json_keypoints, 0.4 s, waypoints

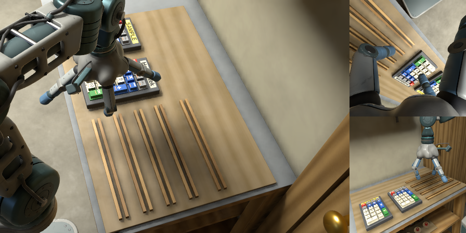R 374 229 151, -2 9 -100, -23 97 9, 81, tips 0 -49 158, 124 0 138, 0 50 157, -124 0 138. Camera 406 -336 865, 14 56 -82, 99 -10 10
{"arm": {"points": [376.1, 218.1, 270.4, 385.6, 180.1, 146.3, 362.0, 277.7, 155.6], "thumb": [0.0, -49.4, 157.9], "index": [124.0, 0.0, 138.2], "middle": [0.0, 50.5, 157.3], "ring": [-124.1, 0.0, 138.1]}}

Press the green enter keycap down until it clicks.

{"arm": {"points": [383.7, 171.6, 318.9, 394.4, 125.3, 197.8, 370.9, 222.9, 200.1], "index": [123.2, 0.0, 138.5], "middle": [0.0, 49.9, 157.1], "ring": [-124.3, 0.0, 137.7]}}
